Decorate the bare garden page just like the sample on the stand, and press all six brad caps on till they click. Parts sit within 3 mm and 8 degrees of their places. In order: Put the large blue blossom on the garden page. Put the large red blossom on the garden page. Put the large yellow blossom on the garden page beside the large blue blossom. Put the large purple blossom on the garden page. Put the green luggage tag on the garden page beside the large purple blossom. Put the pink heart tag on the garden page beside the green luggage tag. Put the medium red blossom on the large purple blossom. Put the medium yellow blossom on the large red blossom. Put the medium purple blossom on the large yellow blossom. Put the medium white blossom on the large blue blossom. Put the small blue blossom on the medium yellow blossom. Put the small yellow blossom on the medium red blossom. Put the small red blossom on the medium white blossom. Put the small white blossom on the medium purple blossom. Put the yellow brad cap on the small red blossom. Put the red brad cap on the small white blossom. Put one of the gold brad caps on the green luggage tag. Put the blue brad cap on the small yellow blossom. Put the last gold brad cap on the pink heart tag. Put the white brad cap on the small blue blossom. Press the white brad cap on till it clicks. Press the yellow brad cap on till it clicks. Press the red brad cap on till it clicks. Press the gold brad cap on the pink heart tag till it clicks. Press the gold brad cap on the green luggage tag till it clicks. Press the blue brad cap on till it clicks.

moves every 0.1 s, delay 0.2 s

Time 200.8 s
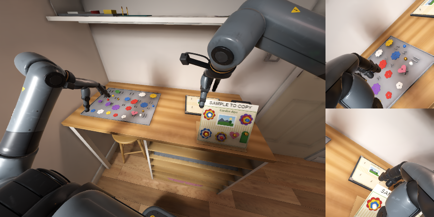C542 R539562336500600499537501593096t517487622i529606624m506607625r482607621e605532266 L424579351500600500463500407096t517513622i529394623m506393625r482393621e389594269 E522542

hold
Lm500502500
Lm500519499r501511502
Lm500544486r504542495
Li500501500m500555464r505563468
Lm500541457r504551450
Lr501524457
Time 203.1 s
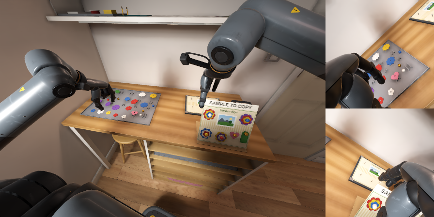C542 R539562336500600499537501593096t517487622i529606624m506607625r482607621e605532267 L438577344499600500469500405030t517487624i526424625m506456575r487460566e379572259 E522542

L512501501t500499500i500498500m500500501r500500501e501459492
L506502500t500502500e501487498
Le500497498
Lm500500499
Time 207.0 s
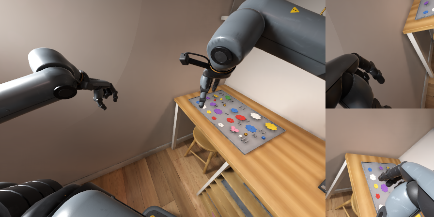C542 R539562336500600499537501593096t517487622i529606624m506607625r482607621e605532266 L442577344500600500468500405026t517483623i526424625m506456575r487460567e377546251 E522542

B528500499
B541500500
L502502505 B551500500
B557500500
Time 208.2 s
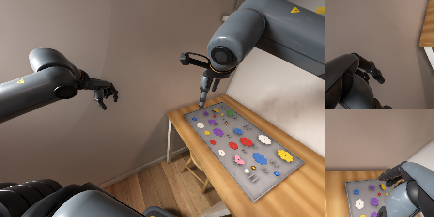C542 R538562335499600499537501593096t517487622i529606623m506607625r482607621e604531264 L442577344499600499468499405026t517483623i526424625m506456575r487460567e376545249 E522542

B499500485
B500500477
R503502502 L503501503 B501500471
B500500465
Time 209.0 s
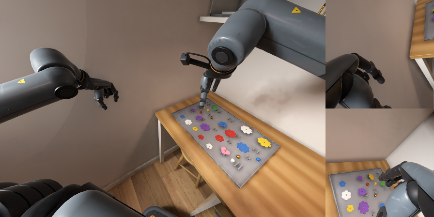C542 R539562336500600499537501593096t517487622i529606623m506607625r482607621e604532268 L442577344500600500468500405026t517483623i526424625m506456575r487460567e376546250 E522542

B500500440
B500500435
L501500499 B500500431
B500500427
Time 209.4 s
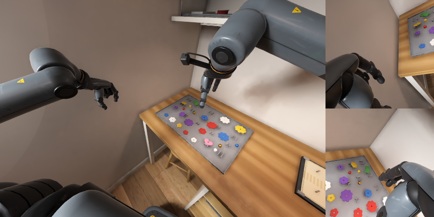C542 R539562335500600499537501593096t517487622i529606623m506607625r482607621e604532269 L442577344500600500467500406026t517483623i526424625m506456575r487460567e376546248 E522542

R501500500 B500500424
B500500421
B500500418
B500500417
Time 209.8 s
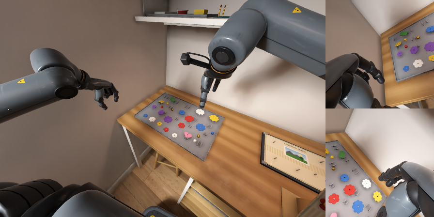C542 R539562335500600499537501593096t517487622i529606623m506607625r482607621e603532269 L442577344500600500467500406026t517483623i526424625m506456575r487460567e376546248 E522542

B500500416
B500500415
B500500414
B500500414
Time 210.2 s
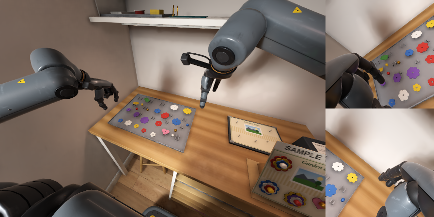C542 R539562335499600499537501593096t517487622i529606623m506607625r482607621e603532270 L442577344500600500467500406026t517483623i526424625m506456575r487460567e376546248 E522542

L501499500 B500500415
B500500417
B500500418
B500500421
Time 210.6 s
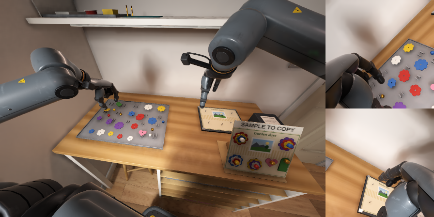C542 R539562335499600499537501593096t517487622i529606623m506607625r482607621e603532270 L443577344500600500467500406026t517483623i526424625m506456575r487460567e376545248 E522542

B500500424
B500500426
L499500499 B500500429
B500500435
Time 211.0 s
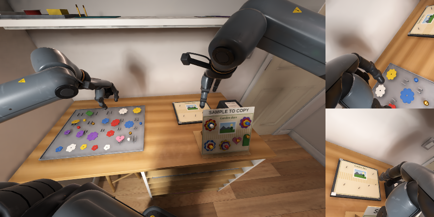C542 R539562335499600499537501593096t517487622i529606623m506607625r482607621e603532269 L443577344500600500467500406026t517483623i526424625m506456575r487460567e376545248 E522542

B500500439
B500500444
B500500448
R499500500 B500500453
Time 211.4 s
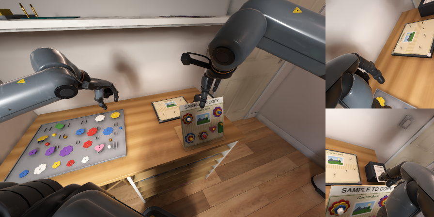C542 R539562335499600499537501593096t517487622i529606623m506607625r482607621e604532268 L442577344500600500467500406026t517483623i526424625m506456575r487460567e376546249 E522542

B500500459
L499500500 B500500466
B500500471
B500500477
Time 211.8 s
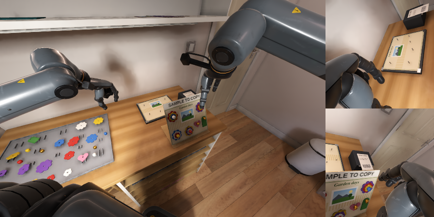C542 R539562336499600499537501593096t517487622i529606623m506607625r482607621e604532268 L442577344500600500467500406026t517483623i526424625m506456575r487460567e376546250 E522542

B500500483
R499500500 L499500499 B500500490
hold
hold
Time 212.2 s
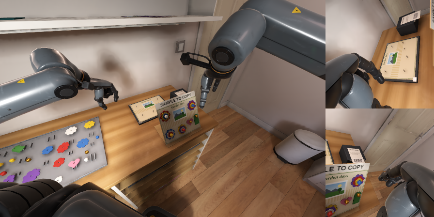C542 R539562336499600499537501593096t517487622i529606623m506607625r482607621e604532267 L442577344500600500467500406026t517483623i526424625m506456575r487460567e376546251 E522542

hold
B500500500
hold
hold
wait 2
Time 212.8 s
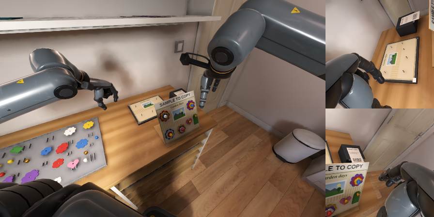C542 R539562336500600499537501593096t517487622i529606623m506607625r482607621e605532266 L442577344500600500467500406026t517483623i526424625m506456575r487460567e377546251 E522542

E509501
E533503
E565506
E592508
E603509
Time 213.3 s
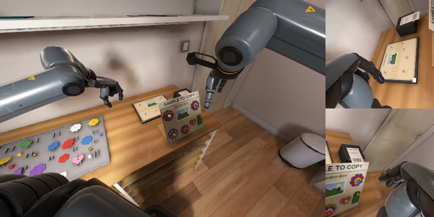C542 R547562332499600499543501590096t517487622i529606623m506607625r482607621e607532259 L451577348500600500460500408026t517483623i526424625m506456575r487460567e379546260 E526542

E593508
E563505
hold
hold
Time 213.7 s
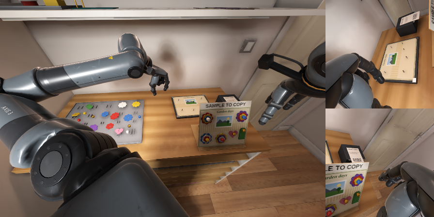C544 R584561305499600500576501565096t517487622i529606623m506607625r482607621e610531213 L503576358500600500427500432026t517483623i526424625m506456575r487460567e401545307 E550544

hold
hold
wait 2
L492506506500498500500
L482513512500495500500e493512490
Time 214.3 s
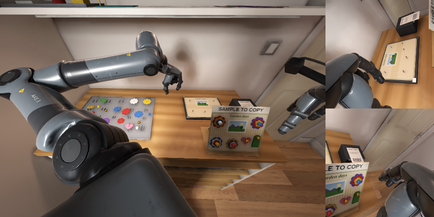C545 R589561299499600500580501559096t517487622i529606623m506607625r482607621e608531205 L512576358500600500422500437026t517483623i526424625m506456575r487460567e407545314 E554544

L473520518500492500500e490525487
Re500500500 L467525521500490500500e490535484
L463528522500489500500e493542482
L462529521500490500500e494544479
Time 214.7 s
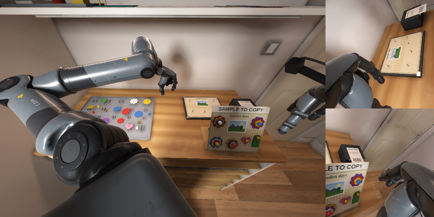C545 R589561299499600500580501559096t517487622i529606623m506607625r482607621e608531205 L505581363500600500426500432026t517483623i526424625m506456575r487460567e405551310 E554544

L460530518500490500500e498546476
L458531516500489501500e503551475
L458530511500489501500e505544471
L457530506500489500500e506539466
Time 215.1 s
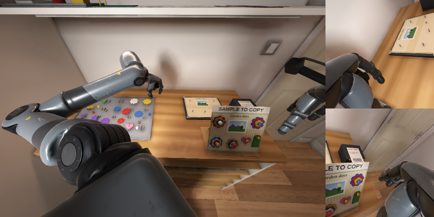C545 R589561299499600500580501559096t517487622i529606623m506607625r482607621e608531205 L488594372500600500438500421026t517483623i526424625m506456575r487460567e402570300 E554544

L456529501500489500500e504528463
L456529497500489501500e506524462
L459531495500489501500e510524463
L465533495500490501500e509517467
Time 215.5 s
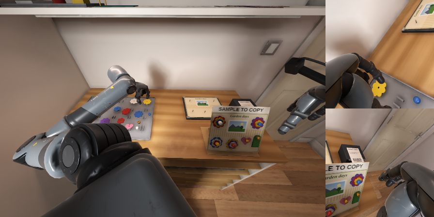C545 R589561299499600500580501559096t517487622i529606623m506607625r482607621e608531205 L470607376501600500452500412026t517483623i526424625m506456575r487460567e404587286 E554544

L475532496500492501500
L485527498500494501500
L494515499500497500500
hold
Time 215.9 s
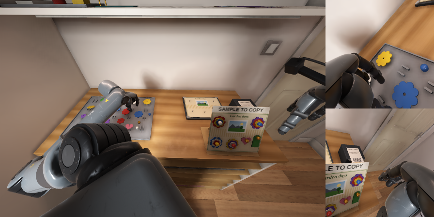C545 R589561299499600500580501559096t517487622i529606623m506607625r482607621e609531205 L455621374500600500466500406026t517483623i526424625m506456575r487460567e408595272 E554544

L500500500
hold
L501500500
L509502499500505500500
L516505498500509500500
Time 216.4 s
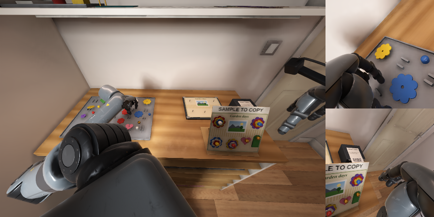C545 R589561299499600500580501559096t517487622i529606623m506607625r482607621e608531205 L453625374500600500468500405026t517483623i526424625m506456575r487460567e409596270 E554544

L517508498500509500500
L514510499500507500500
L508510499500504500500
L503508500
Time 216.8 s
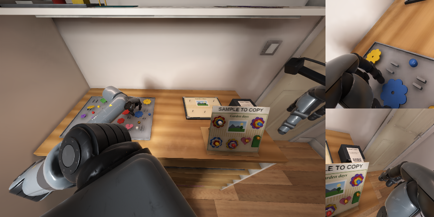C545 R589561299499600500580501559096t517487622i529606623m506607625r482607621e608531205 L459628373500600500458500409026t517483623i526424625m506456575r487460567e409596271 E554544

hold
hold
hold
L500502499t500497500i500502500
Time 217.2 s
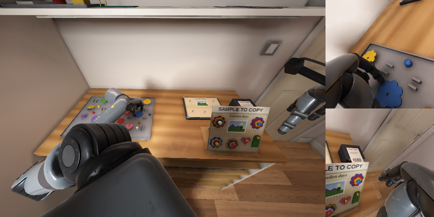C545 R589561299499600500580501559096t517487622i529606623m506607625r482607621e608531206 L460630374500600500456500410027t517484623i526424625m506456575r487460567e409597272 E554544

L500501499t500495500i500504500
hold
L500501500t500495500
Li500504500
Lt501496500i500504500
Lt501501500
L499501500i500505500
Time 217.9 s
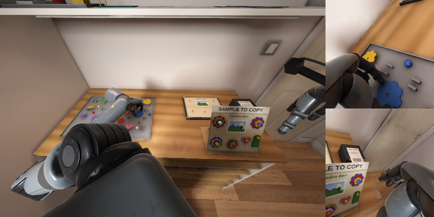C545 R589561299499600500580501559096t517487622i529606623m506607625r482607621e608531206 L460629373500600500456500410021t516480624i526427625m506456575r487460567e409597272 E554544

L499499500
L500495500t500497500i500501500
L502487500500501500500t500492499i499504499m500500498r500500498
L507479500500503500500t501490498i500506498m500500497r500500497
L520476501500507500500m500500497
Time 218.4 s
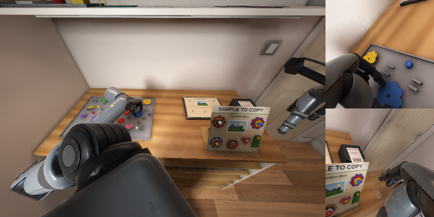C545 R589561299499600500580501559096t517487622i529606623m506607625r482607621e608531205 L461628373500600500455500410021t517481624i526430625m506456575r487460567e409596272 E554544

L534478503500510500500t501492499m500500497r500500497
L544486504500512500500m500500497r500500497
L550494504500513500500m500500497r500500497
L552498504500513500500
